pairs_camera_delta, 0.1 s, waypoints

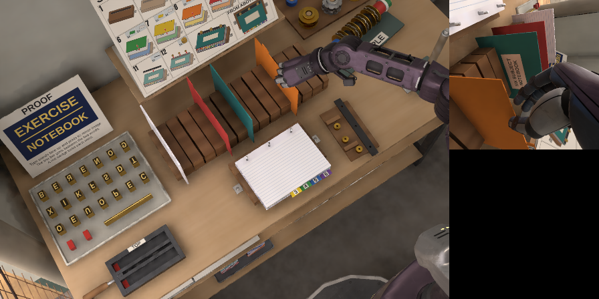R 159 -190 1415, -26 -17 95, -84 53 -14, 14, tips 13 26 105, 20 53 105, 5 52 105, -8 34 55, -18 33 50. Base. Camera 1413, -9 -38 -92

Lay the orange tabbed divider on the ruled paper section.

position x=+1 y=+7 z=+16 rotation rx=+0.2 ry=+0.0 rz=+0.2 grip=+1 thumb thumb_x=+0 thumb_y=-1 thumb_z=-1 index index_x=+0 index_y=+0 index_z=+0 middle middle_x=+0 middle_y=+1 middle_z=+1 ring ring_x=+0 ring_y=+1 ring_z=+0 little little_x=+0 little_y=+0 little_z=-1 | base forward=+0 left=+0 turn_left=+0.0
